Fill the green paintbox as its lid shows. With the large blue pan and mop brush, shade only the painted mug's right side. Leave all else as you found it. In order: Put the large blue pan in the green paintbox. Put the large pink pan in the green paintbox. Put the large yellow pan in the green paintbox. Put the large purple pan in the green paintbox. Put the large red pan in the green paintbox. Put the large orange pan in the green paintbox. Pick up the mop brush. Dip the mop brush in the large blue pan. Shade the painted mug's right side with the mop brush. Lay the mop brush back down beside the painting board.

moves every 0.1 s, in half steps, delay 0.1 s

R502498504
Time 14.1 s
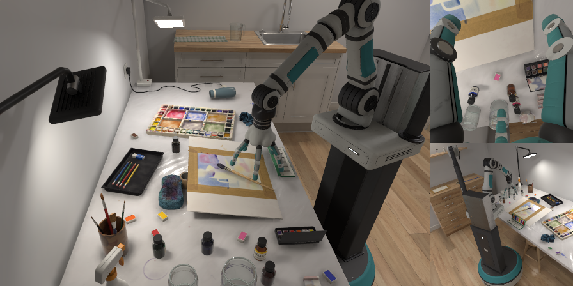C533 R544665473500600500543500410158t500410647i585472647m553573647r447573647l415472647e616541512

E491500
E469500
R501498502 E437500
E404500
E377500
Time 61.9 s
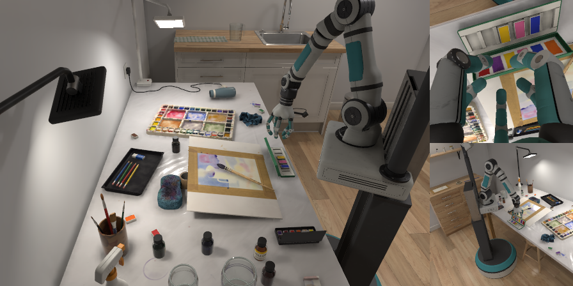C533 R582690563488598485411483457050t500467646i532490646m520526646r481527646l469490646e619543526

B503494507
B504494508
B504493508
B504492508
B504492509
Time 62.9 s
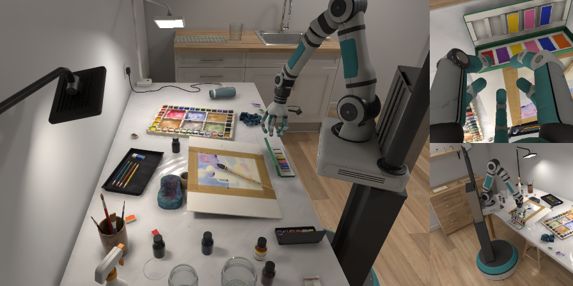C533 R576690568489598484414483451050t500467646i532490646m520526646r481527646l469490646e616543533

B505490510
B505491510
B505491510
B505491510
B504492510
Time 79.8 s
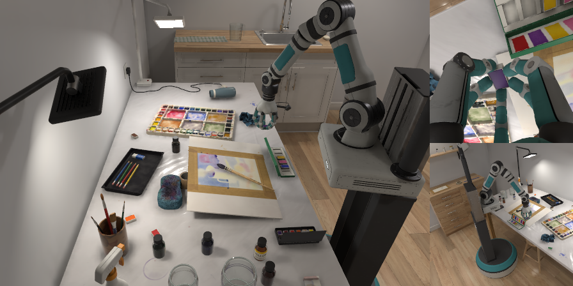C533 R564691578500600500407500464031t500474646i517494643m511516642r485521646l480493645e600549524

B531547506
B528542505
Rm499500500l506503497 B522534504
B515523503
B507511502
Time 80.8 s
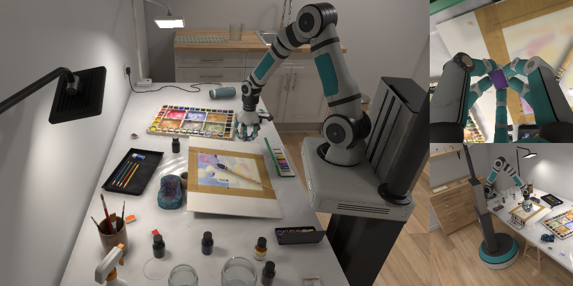C533 R543691555500600500407500462031t500474646i517494643m511516643r485521646l479493645e582549504

hold
hold
R530498504499500503500
R562500509496500505500
R593500515492500507500
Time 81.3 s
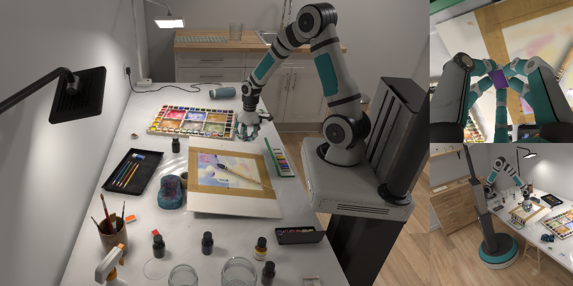C533 R545691556499600500407499462031t500474646i517494643m511516643r485521646l479493645e583549504

R614502516493500508500
R625502519493500508500
R627502518490500508500
R624504518490500508500
R614508516492500507500
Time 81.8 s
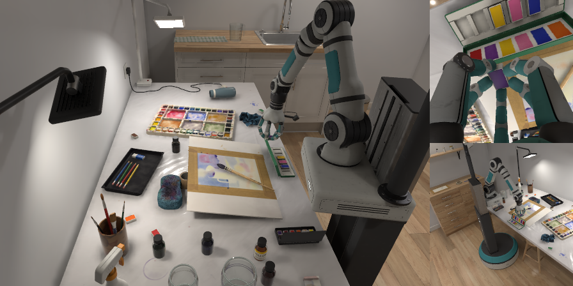C533 R575692561491599492408489463031t500474646i517494643m511516643r485521646l479493645e598547508

R578530512494498506500
R538554506
R507558501
R495546498
R495524498
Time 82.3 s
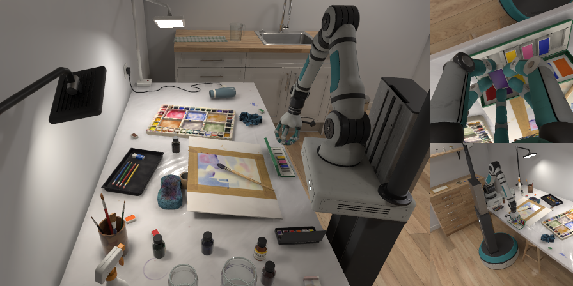C533 R592702563487598487409483463031t500474646i517494643m511516643r485521646l479493645e606553519

hold
hold
hold
hold
hold
R493512499
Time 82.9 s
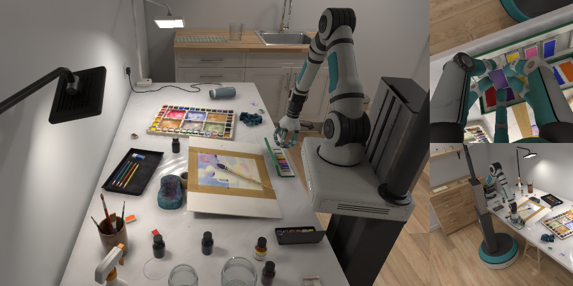C533 R592705563487598488409484462031t500474646i517494643m511516643r485521646l479493645e605555521

R485524502498500501500
R483528503
R484528504
R490524503
R497520499
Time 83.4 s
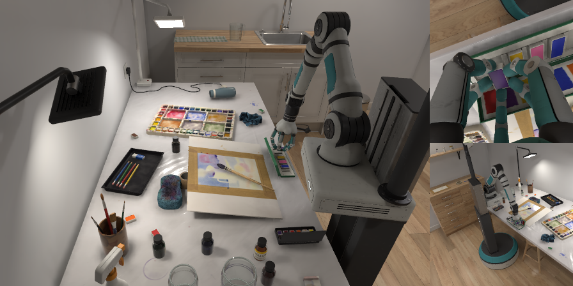C533 R588712564487598487409483463031t500474646i517494643m511516643r485521646l479493645e603560527

R499516498
R499514498
R499510498
R499506498
hold
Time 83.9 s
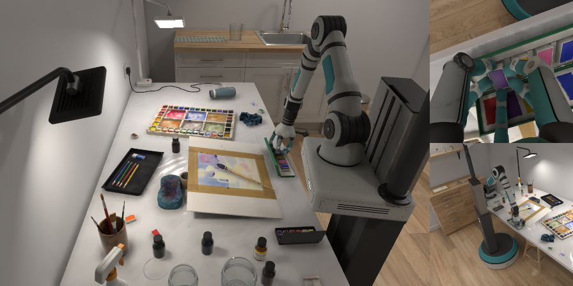C533 R588716564487598487409483463031t500474646i517494643m511516643r485521646l479493645e602562529

Rt499506497i498498499r503491496l505502498
Rt500502499i499499500m499500500r501497499l502501499
Rt500499500i501500500m500501500r499500500l499500500
Rm501501500r499500500
R502502499t500499500i501499500m501501500r499500500l499500500
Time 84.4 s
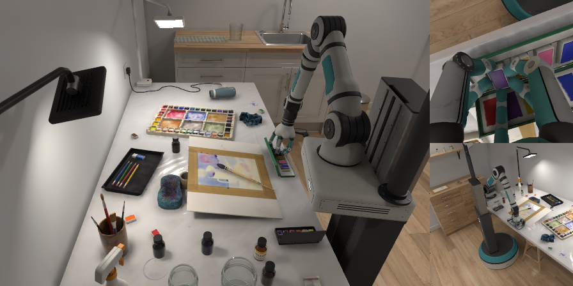C533 R588716564487598487409483463032t500474646i518494643m511516643r485522646l479493645e602563529

Rt500498500i501499500m501501500
Rt500495500i503499500m502503500r498501499l497499499
Rt500494501i503499500l498499500
Rm501502500r499501499l498499500
Rt500495502r499502500
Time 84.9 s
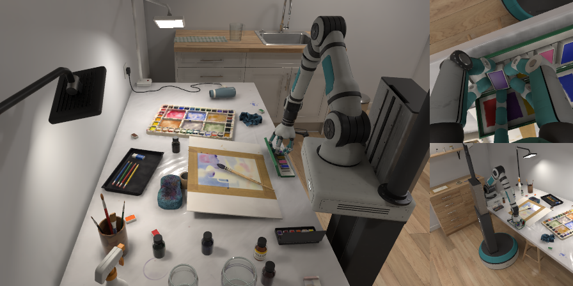C533 R588716564487598487409483463037t500472644i521493643m513519643r483523646l476492645e603563529

Rt500495502r499502500
Rt500494502
Rt500494503r499503500
R499500498t500494503
Rt500494503r498503501
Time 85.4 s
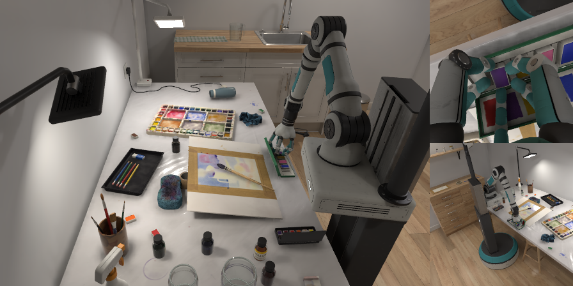C533 R588716564487598487409483463038t500471645i521493643m513519643r483523645l475492645e603563529

R499500498
Rt500493503r498503501
Rr499503501
hold
Rt500493502m501500500r499504501
Rt500490502i506498502m504505502r497506501l494498501
Rt500488502i508497503m505506503r497507501l493498501
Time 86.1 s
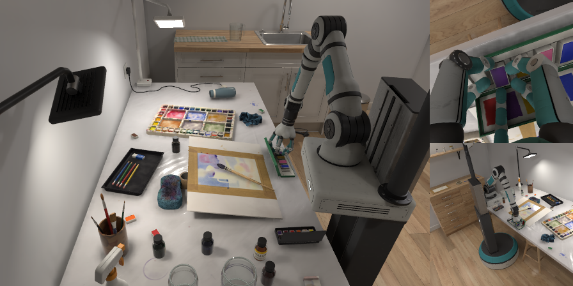C533 R588716564487598487409483463040t500470646i522493643m514519643r482525646l475492645e603562529

Rt500488502i509497503m505507503r496507501
Rt500487503i507498502r496507501l496499501
Rt500488503i509498503m502503501r496507501
R499504498t500489503i508498502
Ri508498502
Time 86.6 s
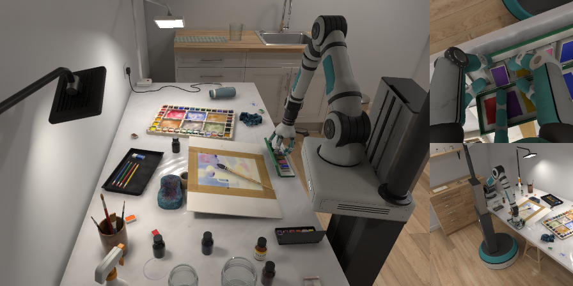C533 R588715564487598487409483463053t500465646i528491645m519527646r479529647l468490647e603562529

Rt500497502i506498502r500501500
R499504498t500502500i499500501m498497499r503496499l504501499
R501476497t500511496i494501499m495493497r506491496l509503497
R505440497t500512496i490503497m493490496r508488495l513504495
R501408490500502500500t500509497l510503496
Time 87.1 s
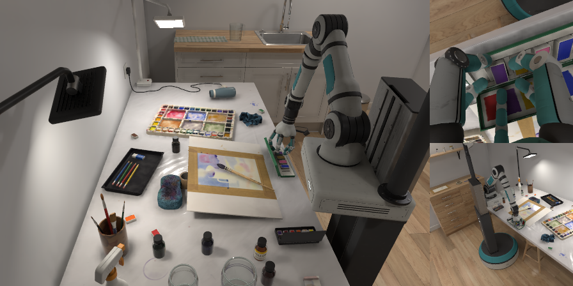C533 R589709565487598487409483463041t500468645i525492644m515522644r484522644l475492644e604558525

R492392477500504500500t500498502i507498503m504506503r496505503l493498503
R460416453501510497500i510497504r494508504
R428458428501516497500m506508503
R410486413501520497500
R406496410501520497500l498499500
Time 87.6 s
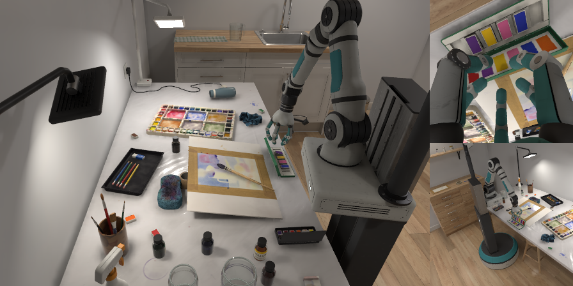C533 R578692553487599489405485471050t500467647i531490647m519526646r481526647l469490647e602546507

R405500411501520497500
R405500411502520499500
R406500410502520499500
R406500410499520498500
R406500410499520498500
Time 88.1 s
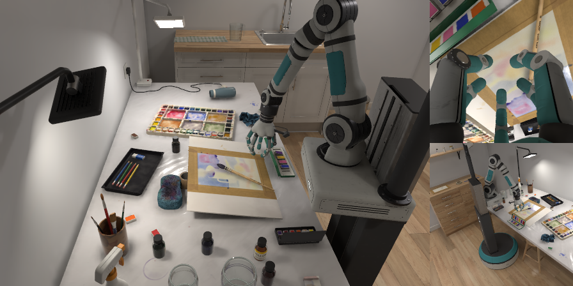C533 R553692528489599494401489490051t500466647i532490647m520527646r481527647l468490647e592542493

R405498411502520499500
R405498411500520500500
R406500413500520500500
R406500413499520498500
R405500411499520498500
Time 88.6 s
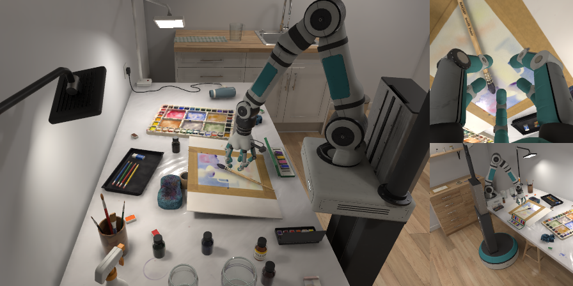C533 R527692504491600498401491508051t500466647i532490647m520527646r481527647l468490647e581542483

R405500411499520498500
R405500411499520498500
R406498413499520498500
R406498413499520498500
R406500413499520498500
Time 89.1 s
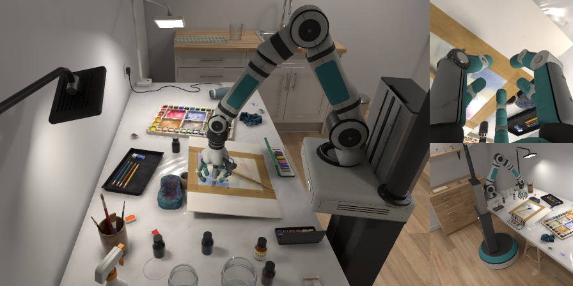C533 R502692480494600500404494527051t500466647i532490647m520527646r481527647l468490647e567547473

R407500412498520497500
R407500412498520497500
R407500415499518498500
R407498415497518499500
R409498415497520499500
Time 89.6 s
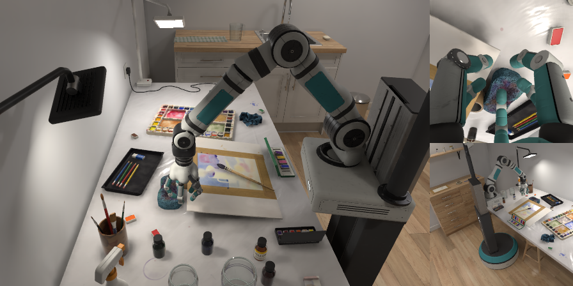C533 R476692455498600501411497545051t500466647i532490647m520527646r481527647l468490647e552558462

R410498417499520498500
R414500420499518498500
R433518437497514499500
R458540462497508499500
R481548483498504501500
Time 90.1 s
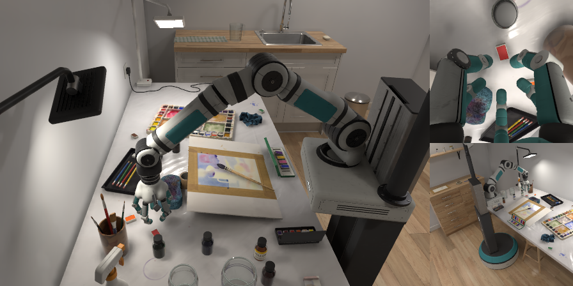C533 R454695434500600500419500559051t500466647i532490647m520527646r481527647l468490647e539575452

R495546496
R501528502
R504510503
hold
hold
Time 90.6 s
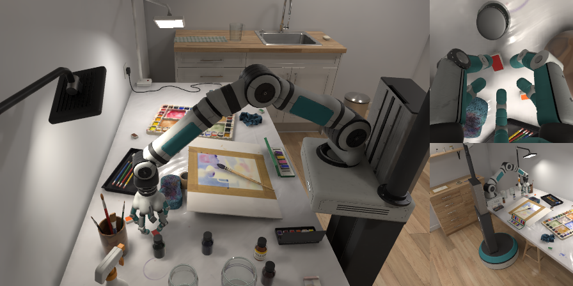C533 R453704433500600500420500559051t500466647i532490647m520527646r481527647l468490647e535582450

hold
hold
hold
R502496503
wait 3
R506520506500502500500
R508542510
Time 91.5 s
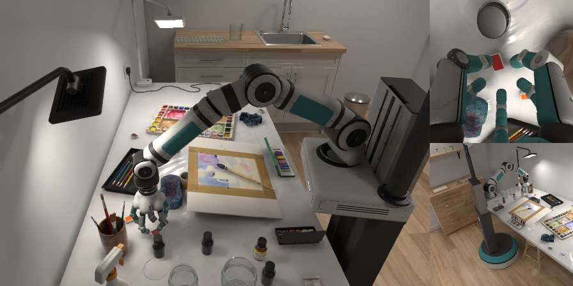C533 R453704433500600500420500559051t500466647i532490647m520527646r481527647l468490647e535582450

R507548508
R505540504
R505532504
R504526503
R501518502
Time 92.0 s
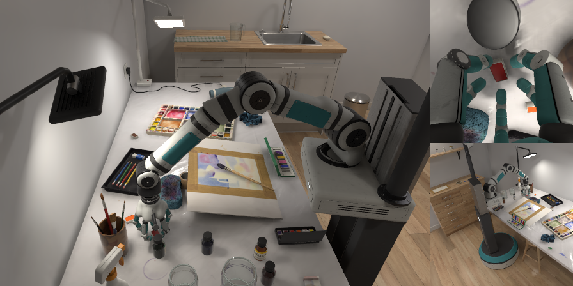C533 R454715435500600500420500560051t500466647i532490647m520527646r481527647l468490647e532588450

R503514501
R503506501
hold
R501498502
hold
Rt500502500i498500500m499499500r501498500l502501500
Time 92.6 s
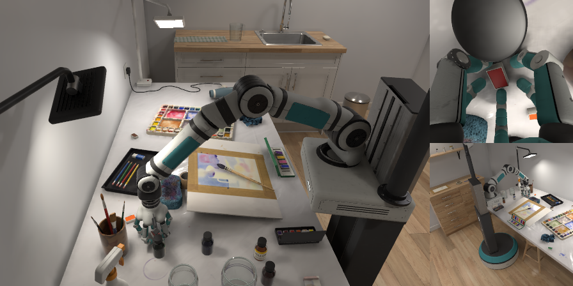C533 R453719435500600500420500560051t500466647i532490647m520527646r481527647l468490647e531590450

Rt500506500i495501500m497496500r503496500l505502500
Rt500509500i492502500m495493500r505493500l509503500
Rt500511500i490503500m494491500r506491500l511503500
Rt500506500i495502500m494492500r503495500l506502500
Rt500500499i495502499m497496500r500500499l506502499
Rt500504498i498501499m499499499r503496498l502501499
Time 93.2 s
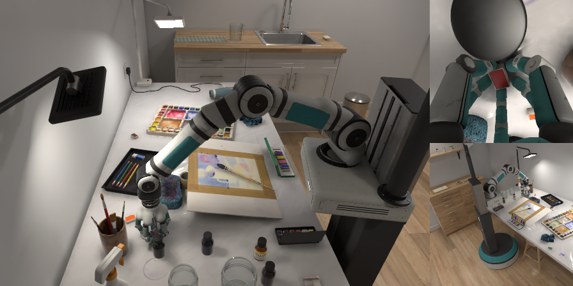C533 R453718435500600500420500560035t500475648i523492647m514519647r484522648l478493647e531590450

Rt500508497i494502497m498497497r506491496l506502497
Rt500511496i490503495m495493495r508487494l510503495
Rt500509497i493502497m496495497r506488495l508502496
R503494501i495501498
R503476501
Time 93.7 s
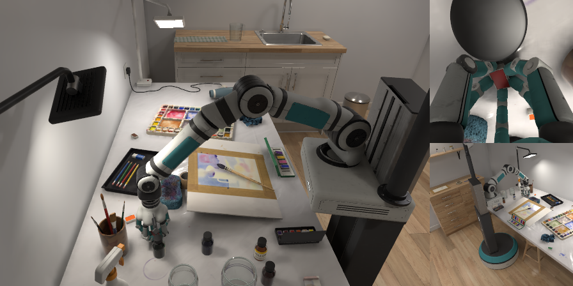C533 R453719435500600500420500560031t500476647i518494645m512515645r486523647l480494646e531590450

R503454501t500509496r505487495
R501424502
R506404506m496497498r505487494
R529400527500496500500t500510496i494501497r506486494l508502496
R554416552501490502500t500510495m495496497l509503495
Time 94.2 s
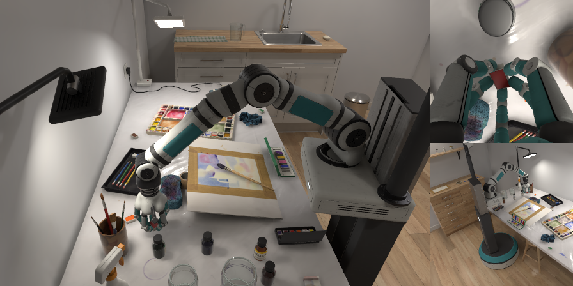C533 R454704435500600500420500560031t500476647i518494645m512515645r485522647l480494646e535580451

R576450574501484502500t500511495i493502496m495495497r506485493l510503495
R589482590501480502500
R594498594501480502500r506484493
R596498593501480502500i493501497
R596498593502480503500
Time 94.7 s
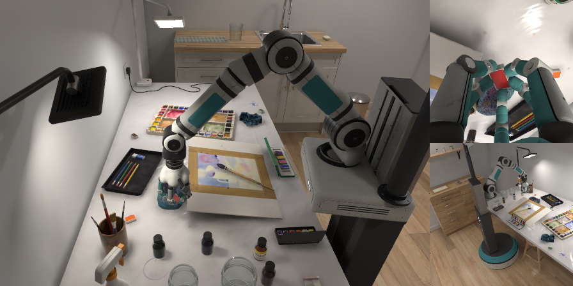C533 R474692455497600500412497548030t500476647i518495644m511515645r485522647l480494646e550560461

R596498593500480504500
R596498593499480503500
R596498593501480502500
R595498592501480502500
R593498593501480502500t500511495i494500497m495497497
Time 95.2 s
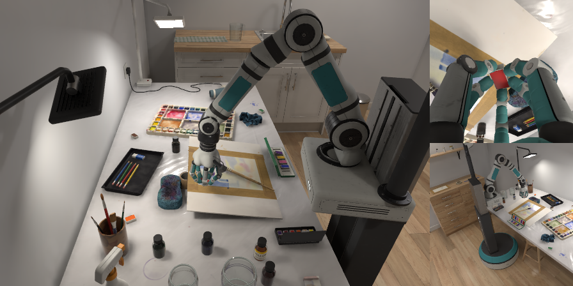C533 R499692481493600499405494530030t500476647i517495644m511515645r485522647l480494646e565549472

R594498594501480502500
R594500594499480503500
R596500593499480503500
R596498593501480502500
R596498593501480502500
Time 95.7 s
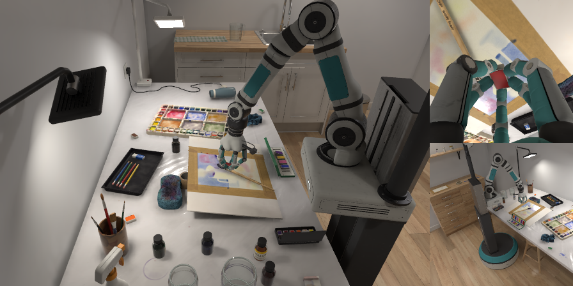C533 R524692506490599496401491511030t500476647i517495644m511515644r485522647l480494646e578543483

R594500594499480503500
R594500594499480503500
R594500594501480502500
R594498594501480502500i494499498m495497498r506483492l511504495
R594498594500480500500
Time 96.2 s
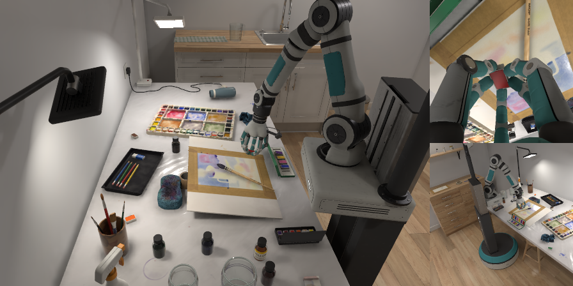C533 R550692532488599493401487492030t500476647i517495644m511515644r485522647l480494646e589543494

R594500594498480501500
R594500594498480501500
R594500594498480501500
R591502594500480500500
R584518588500482500500
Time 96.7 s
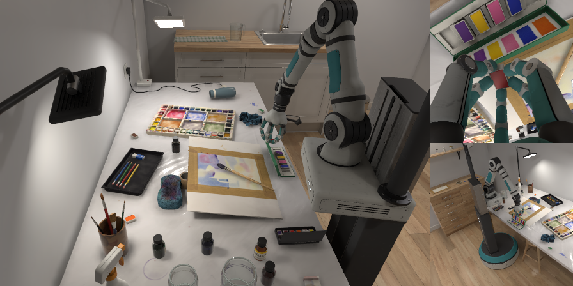C533 R575692557487598489405484474030t500476647i517495645m511515645r485522647l480494646e599547508

R571540577498484501500
R539562549500490500500
R509572520502496499500
R493564504
R492548498i494498497m496498498l511505494
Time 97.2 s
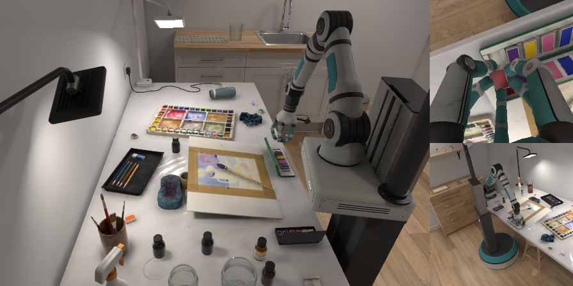C533 R589705573487598486409483463030t500476647i517495645m511515645r485522647l480494646e604559525

R495526498
hold
hold
hold
hold
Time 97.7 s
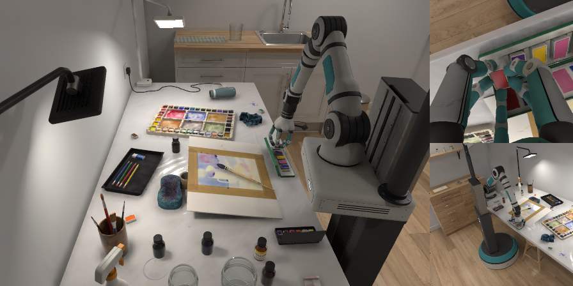C533 R588711573487598487409483463030t500476647i517495644m511515645r485522647l480494646e603563529

hold
R500500496
hold
hold
hold
R499506498501498502500
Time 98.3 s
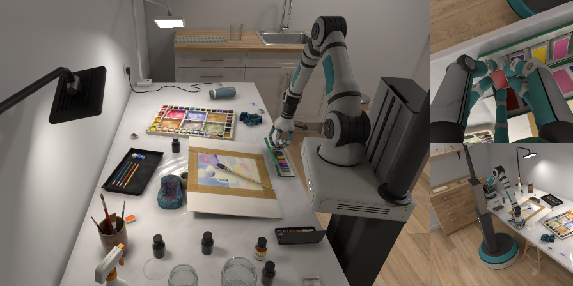C533 R588712573487598487409483463030t500476647i517495644m511515645r485522647l480494646e603563529

R499514498i495498498m496499498
R499514498502498499500
R499510498
R499508498
R499508498
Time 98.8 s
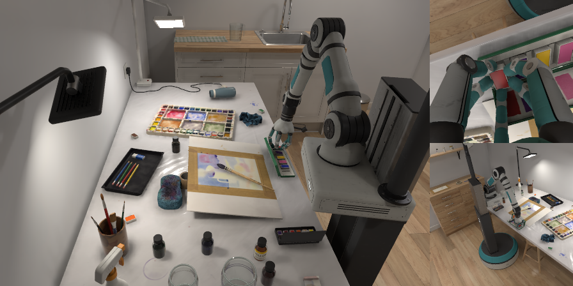C533 R588715573487598487409483461030t500476647i517495645m511516645r485522647l480494646e603565531

R499504498
Rt500509496i496498499m497499499r505487494l509504495
Rt500503499i499499500m499500500r502495499l503501499
Rt500499500i501500500m500501500r499500500l499500500
hold
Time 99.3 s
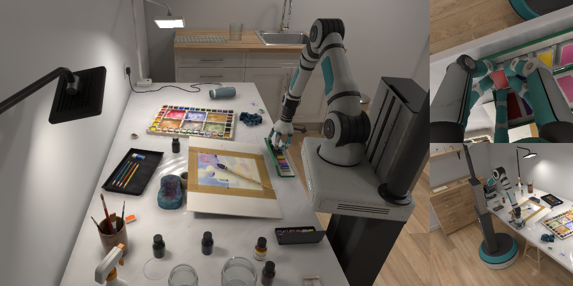C533 R588716573487598488409484461031t500476647i518495645m511516645r485522648l480494646e603565531

Rt500498500i501499500m500501500r499500499
Ri501499500m501501500r500500499l500499500
Rt500496500i503498500m502502500r499501499l497499500
Rt500492500i508497500m505506500r497504499l492497499
Rt500491500i509497501m505507501r496504499l491497500
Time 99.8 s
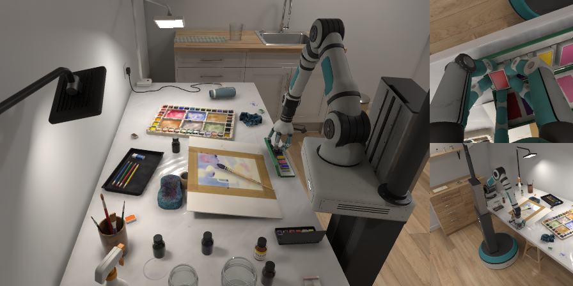C533 R588716573487598488409484461036t500474646i520494645m512518645r483525647l477493647e603565531

Rt500491500m505506501r498502499l494498500
Rt500493501i507497503r500499500
Ri507497503m502502501
Rt500497501i505498502r499500500
Rt500501500i499500500m498497499r503496498l505501498
Rt500505498i495502498m495492496r505493496l510503496
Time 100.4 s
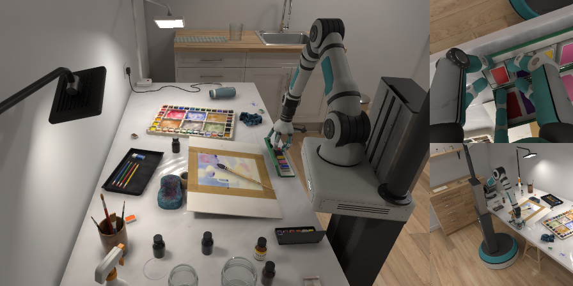C533 R588715573487598488409484461048t500467646i525492645m518525646r481526647l470491646e603565531

R501496497t500507498i493502497m493491496r507491496l511503496
R503466498t500504499i497501499m497496498r503496498l505501498
R508428498t500498502i505498502m503504502r498503502l495498502
R500400488t500494503i511496504m507509504r494508504l489496504
R483396477500496500500m506509503
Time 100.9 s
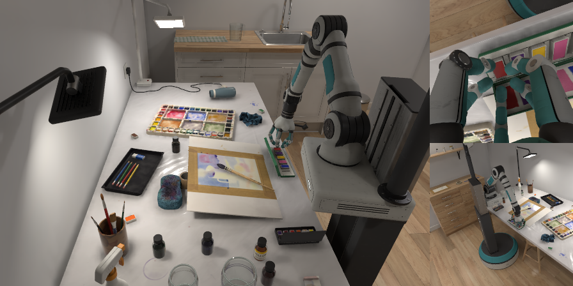C533 R589708573487598488409484461034t500472645i522493644m513518643r486520643l479493643e604560527

R446426457500488500500l493498502
R414466436501482497500
R399490426501480497500
R396496425502480499500i501500500
R396500425502480499500
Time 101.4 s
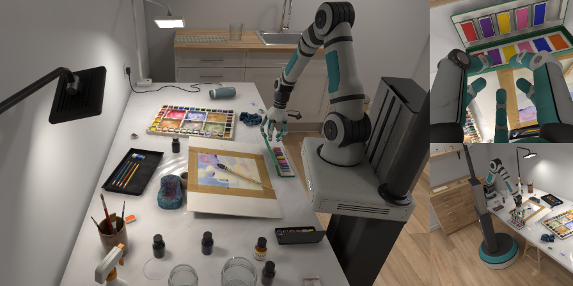C533 R570692558491599488415486449050t500467647i531490647m519527646r481527647l468490647e595548508

R396500425502480499500
R396500425503480501500
R396498425503480501500
R396498425502480499500
R396498428502480499500
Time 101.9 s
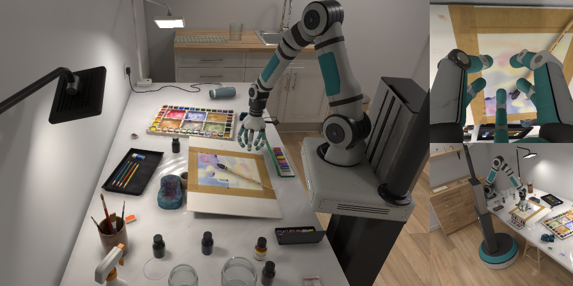C533 R545692539494599489425489435050t500467647i532490647m519527646r481527647l468490647e584547500

R397500427501482502500
R397500427501482502500
R397500427503480501500
R395498426503480501500
R396498425501480502500
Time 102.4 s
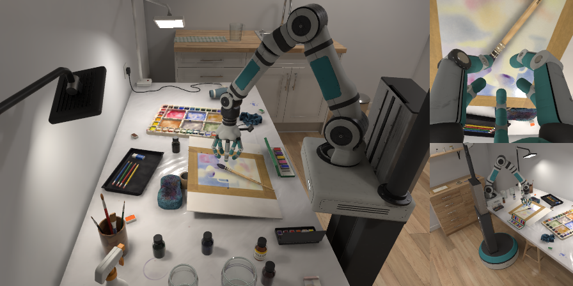C533 R516692519498600491438492422050t500467647i532490647m519527646r481527647l468490647e571549491

R397500427501480502500
R398500428503482501500
R397498427503482501500
R399498426503480501500
R399498426501480502500
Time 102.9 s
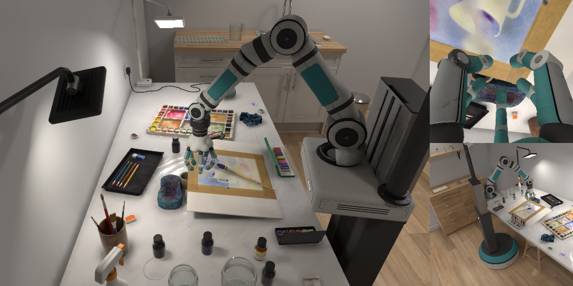C533 R488692498500600494453495412050t500467647i532490647m519527646r481527647l468490647e556556482

R398498428501480502500
R398498428503482501500
R400498428503482501500
R400498428501480502500
R400498428502480503500
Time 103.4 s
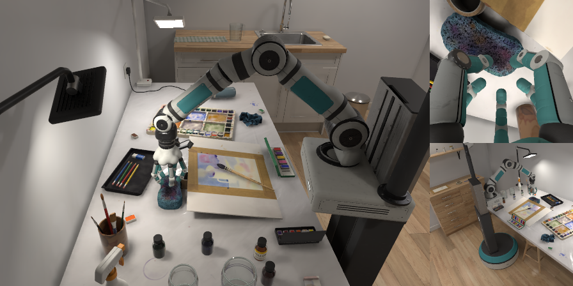C533 R460692478501600497470497405050t500467647i532490647m519527646r481527647l468490647e541570472

R401500429504482503500
R412500437503484501500
R424498446501486502500
R436506455500488504500
R454528466500490504500
